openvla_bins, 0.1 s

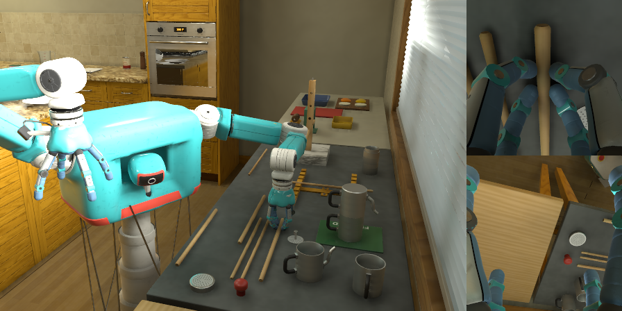R -316 58 875, 0 94 33, 74 -22 64, 126, tips 0 -73 123, 72 0 123, 0 72 123, -72 0 123. L 147 214 1357, 0 94 34, 88 -16 45, 18, tips 0 15 124, 17 0 125, 0 -16 124, -15 0 124. Base. Camera 664, 0 -94 -33

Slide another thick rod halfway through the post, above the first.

128 128 128 128 128 128 255 128 128 128 128 128 128 128 128 128 128 128 128 128 128 128 128 128 128 1 128 121 124 119 128 123 128 137 123 135 128 123 128 128 128
